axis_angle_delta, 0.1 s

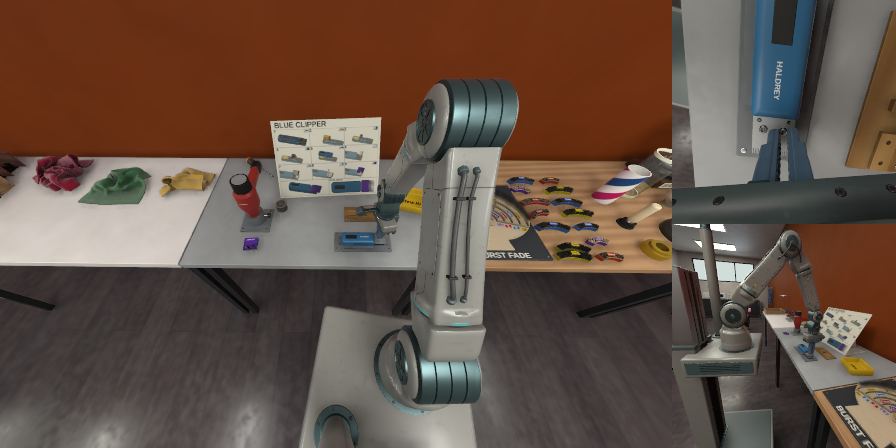R 475 76 41, 0 0 -100, 94 35 0, 7. Base. Camera -4 162 731, 58 9 -81, 16 -99 0

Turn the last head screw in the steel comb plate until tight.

position: -0.3 0.1 0.0; rotation: 0.00 -0.02 -1.00 26.0; gripper: 1.7
base: 0.0 0.0 0.0
